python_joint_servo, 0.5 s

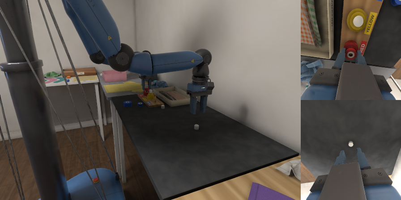R joints 4 21 73 0 -94 -94, 563 -253 863, 0 0 -100, 100 0 0, 38. L joints 10 12 81 0 -93 -100, 505 293 837, 0 0 -100, -100 0 0, 35. Torso joints 762. Base. Camera 135 -847 1151, 31 89 -32, 94 -33 -1
right.servo_j([0.078, 0.365, 1.278, 0.002, -1.638, -1.647])
right.gripper.move(0.038)
left.servo_j([0.180, 0.211, 1.418, 0.002, -1.629, -1.747])
left.gripper.move(0.035)
torso.move(0.762)
base.move(0.000, 0.000, 0.000)

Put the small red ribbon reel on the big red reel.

left.servo_j([0.180, 0.212, 1.396, 0.002, -1.606, -1.747])
left.gripper.move(0.029)
